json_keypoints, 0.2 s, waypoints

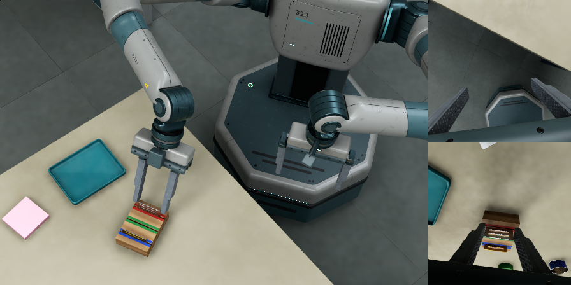R 747 -267 57, 46 -7 -88, 14 99 0, 59. L 594 63 93, 0 0 -100, 0 -100 0, 128. Camera 1441 28 1513, -52 -12 -85, -28 96 4
{"right": {"points": [691.8, -259.1, 163.5, 741.8, -306.1, 57.5, 752.6, -228.1, 57.3]}, "left": {"points": [594.0, 62.7, 213.0, 593.8, -11.1, 92.9, 593.7, 136.9, 93.2]}}

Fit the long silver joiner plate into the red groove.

{"right": {"points": [692.2, -258.5, 160.3, 743.1, -298.6, 54.2, 752.1, -234.2, 54.1]}, "left": {"points": [594.0, 63.0, 213.0, 593.8, -10.9, 92.9, 593.7, 137.1, 93.1]}}
